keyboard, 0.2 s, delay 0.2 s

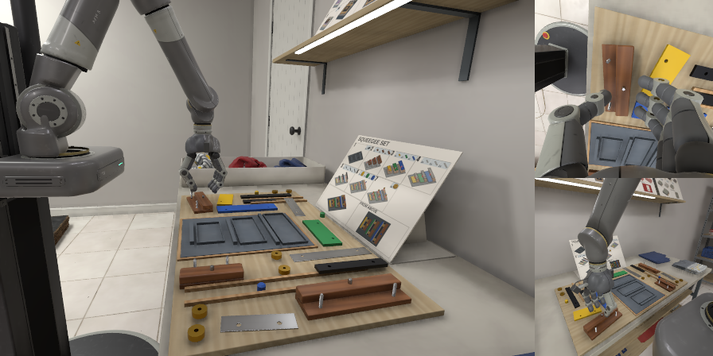R -209 257 947, 0 100 0, 92 0 40, 42, tips 0 -33 176, 30 32 178, 0 32 178, -30 31 178. Base. Camera 341, 1 23 97, 100 -4 0

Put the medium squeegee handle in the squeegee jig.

-
